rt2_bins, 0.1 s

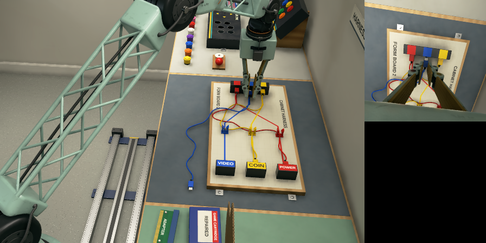R 798 -615 61, 0 0 -100, 0 -100 0, 14. Base. Camera -483 -445 978, 76 5 -65, 8 -100 1

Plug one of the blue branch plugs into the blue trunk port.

0 128 128 128 128 128 128 255 128 128 128
